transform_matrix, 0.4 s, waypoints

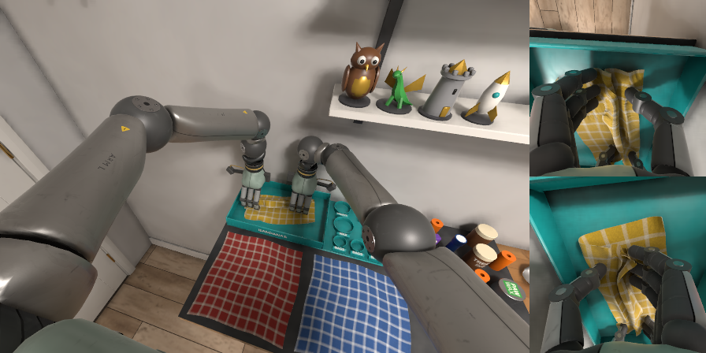R 662 64 27, -3 0 -100, -100 0 3, 29, tips 0 -24 145, 23 23 146, 0 22 147, -23 23 147. L 643 228 23, -1 0 -100, 100 -1 -1, 31, tips 0 19 144, 23 -35 146, 0 -31 146, -23 -34 147. Base. Camera 135 27 651, 69 22 -69, 31 -95 0
right matrix: 0.000 -0.999 -0.034 0.662 -1.000 0.000 0.003 0.064 -0.003 0.034 -0.999 0.027; gripper: 0.029; thumb: 0.000 -0.024 0.145; index: 0.023 0.023 0.146; middle: 0.000 0.022 0.147; ring: -0.023 0.023 0.147
left matrix: 0.010 1.000 -0.015 0.643 1.000 -0.010 0.003 0.228 0.002 -0.015 -1.000 0.023; gripper: 0.031; thumb: 0.000 0.019 0.144; index: 0.023 -0.035 0.146; middle: 0.000 -0.031 0.146; ring: -0.023 -0.034 0.147
base: 0.000 0.000 0.000

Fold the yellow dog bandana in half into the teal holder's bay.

right matrix: 0.000 -0.999 -0.034 0.662 -1.000 0.000 0.003 0.064 -0.003 0.034 -0.999 0.026; index: 0.023 0.022 0.147; ring: -0.023 0.022 0.147
left matrix: 0.010 1.000 -0.014 0.641 1.000 -0.010 0.002 0.228 0.002 -0.014 -1.000 0.018; gripper: 0.042; thumb: 0.000 0.020 0.144; index: 0.023 -0.041 0.146; middle: 0.000 -0.041 0.146; ring: -0.023 -0.041 0.147
